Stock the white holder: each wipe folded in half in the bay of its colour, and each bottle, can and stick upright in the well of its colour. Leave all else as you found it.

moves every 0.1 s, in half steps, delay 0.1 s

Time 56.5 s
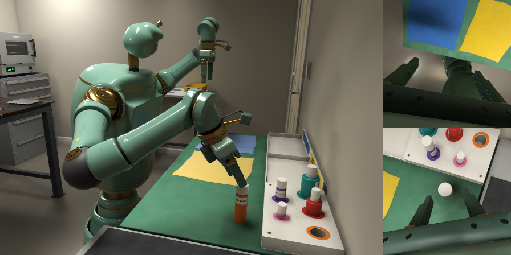C517 R529584414547588512526499403059e440568393 L515540563500600500474500404110e509515628

R500502500
R509516504
R517536509503500501500
R523554512
R523562512
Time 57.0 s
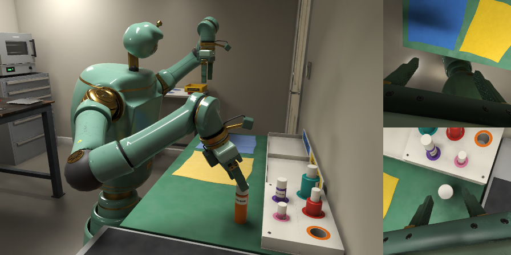C517 R531589415546588513526500403059e441571393 L515540563500600500474500404110e509515628

R516554507
R506538503
R501518502
hold
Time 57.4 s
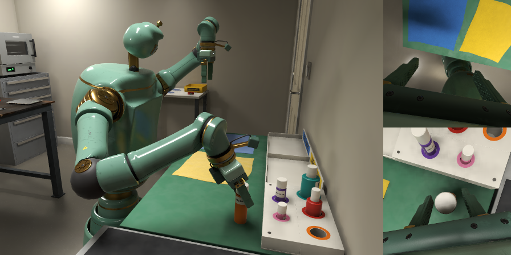C517 R535600416546588513526501403059e443576395 L515540563500600500474500404110e509515628

hold
R498498501500500500465
hold
hold
hold
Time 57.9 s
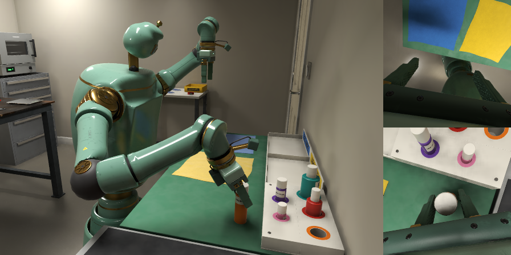C517 R535601416546588513525501403033e442577395 L515540563500600500474500404110e509515628

hold
hold
R500488500500502500500
R500472500500504500500
R499448498500506500500
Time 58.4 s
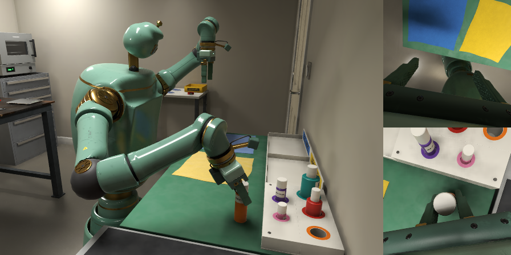C517 R535599416546588512525501403032e443576395 L515540562500600500474500404110e509515628

R499426498500508500500
R503410498500510500500
R509406495500512500500
R522422487500514500500
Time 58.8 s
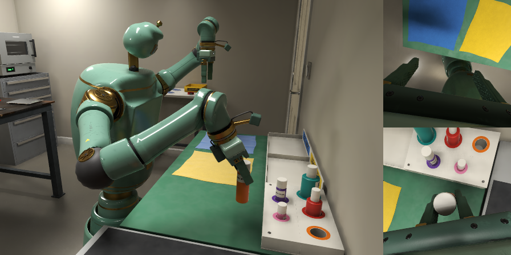C517 R536582416547588509518501402032e447569394 L515540563500600500474500404110e509515628

R540444474500516500500
R561472462499520498500
R578492455499524498500
R588506449499524498500
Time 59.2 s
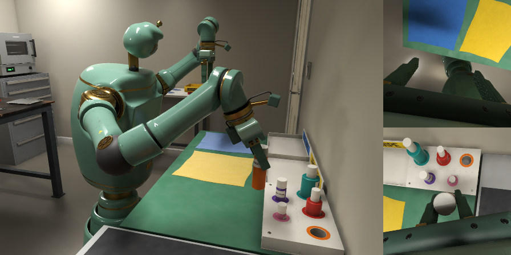C517 R547572409547588503505501400032e457562397 L515540563500600500474500404110e509515628

R591510445499524498500
R589514446498526497500
R584518449496524498500
R568528458496520498500
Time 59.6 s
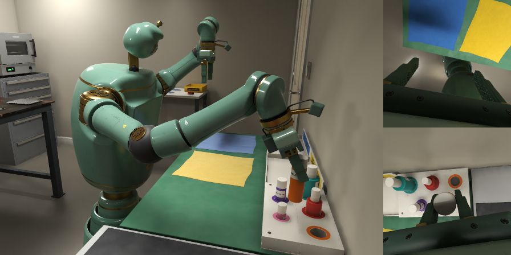C517 R566575398547588495487502401032e474559407 L515540562500600500474500404110e509515628

R549538469496518498500
R529546478496514498500
R513548490497508499500
R504540495499504498500
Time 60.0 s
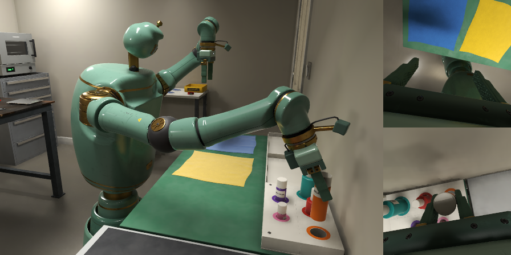C517 R576583392546588489475501403032e483556416 L515540563500600500474500404110e509515628

R499526498
R497510499500502500500
hold
hold
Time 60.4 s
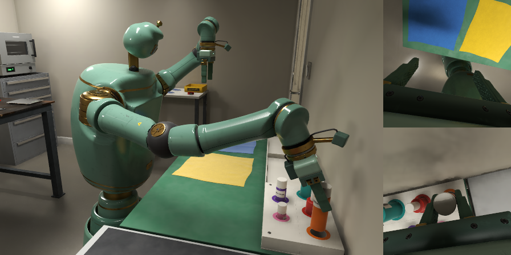C517 R576588392546588488473501404032e483559416 L515540563500600500474500404110e509515628

R500504500
R502508499
R502516499
R501522502
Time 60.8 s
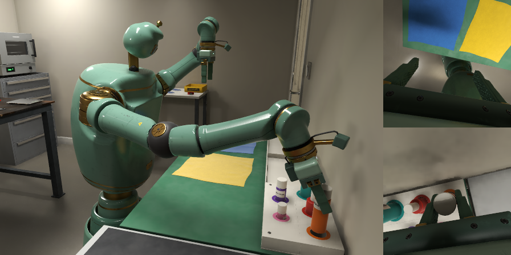C517 R577590392546588488473500404032e483560417 L515540563500600500474500404110e509515628

R501530502
R498534501
R497530499
R497520499
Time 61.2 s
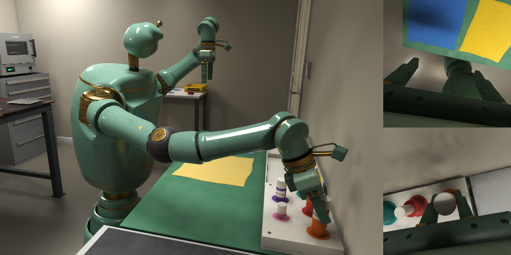C517 R577597392546588488473500404032e483563417 L515540563500600500474500404110e509515628

R498512501
hold
hold
hold
R500498500500500500515
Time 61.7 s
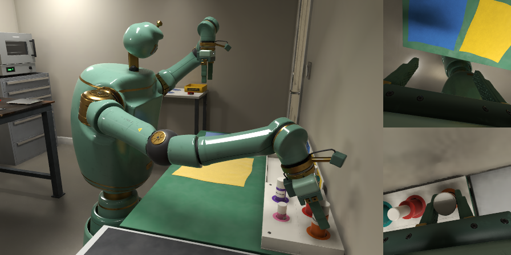C517 R577599392546588488473500404032e482565417 L515540563500600500474500404110e509515628

hold
hold
hold
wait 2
R494486501 L501506497500496500500
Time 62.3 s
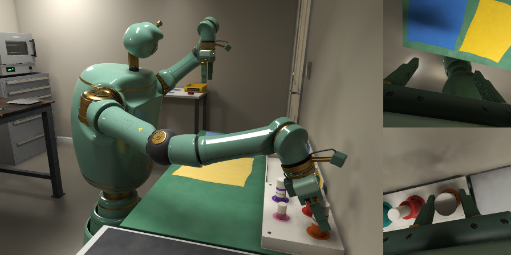C517 R577599392546588488473500404047e482565417 L515540563500600500474500404110e509515628

R489472502 L502514492500490500493
R482456506 L504524486500484500500
R475442512500496500500 L508536482500478500486
R468444525499490503500 L511548475499470498500
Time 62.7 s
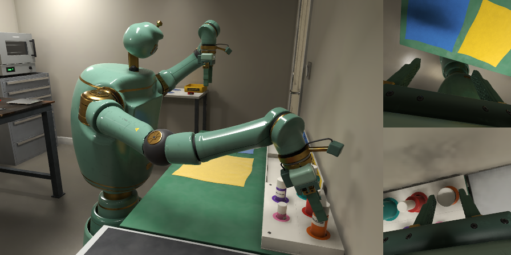C517 R574592393546588488474500403047e481564415 L516545560499600500483500402096e511517627

R463452540499486505500 L513554471499466498493
R460476555496478509500 L513554471500466500500
R456494567494472510500 L513556471500464500493
R455506575495468512500 L512556470500464500500
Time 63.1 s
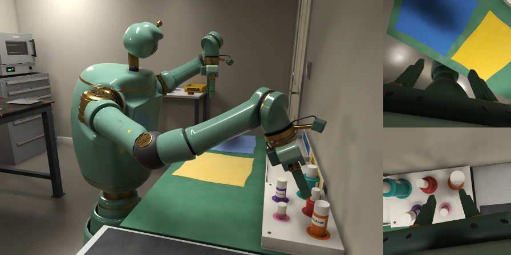C517 R566584403544589491487496401047e476564410 L519557554500600501509501400082e517522623

R454510576495466512497 L512556470497464499493
R453512578496466514500 L513558471497464499500
R455510577496466514500 L513556471500466500493
R455510577496466514500 L513556471500466500500
